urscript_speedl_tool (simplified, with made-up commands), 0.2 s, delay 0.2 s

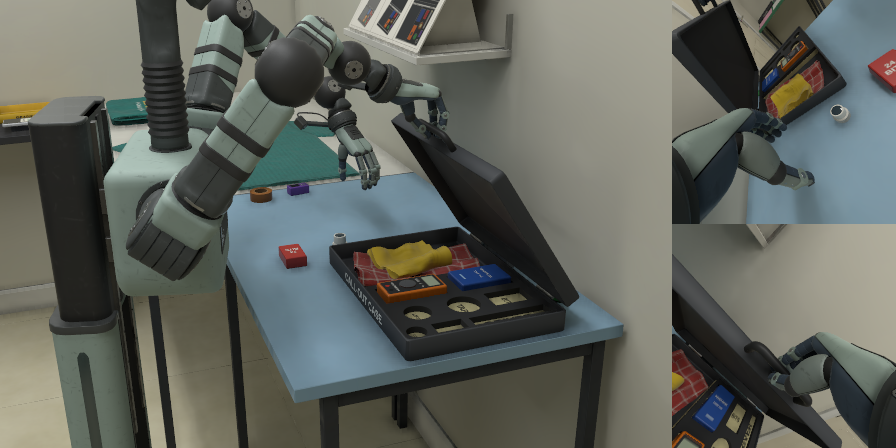R 156 370 1362, 33 94 10, 89 -35 30, 1, tips 13 31 104, 18 44 106, 3 44 105, -11 42 103. L 26 560 1670, 0 100 -1, -61 1 79, 66, tips 13 0 105, 17 -79 105, 3 -79 105, -11 -79 102. Base. Camera 1484, -1 37 93, 100 2 0

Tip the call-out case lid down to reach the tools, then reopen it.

right: speedl(in_tool([0.003, -0.020, 0.003, 0.00, 0.00, 0.00]), a=5)
right: rq_move(255)
right: set_thumb([0.000, 0.000, 0.000])
right: set_index([0.000, 0.000, 0.000])
right: set_middle([0.000, 0.000, 0.000])
right: set_ring([0.000, 0.000, 0.000])
left: speedl(in_tool([0.000, 0.000, 0.000, 0.00, 0.00, 0.00]), a=5)
left: rq_move(47)
left: set_thumb([0.000, 0.000, 0.000])
left: set_index([0.000, 0.000, 0.000])
left: set_middle([0.000, 0.000, 0.000])
left: set_ring([0.000, 0.000, 0.000])
set_base([0.000, 0.000, 0.00])
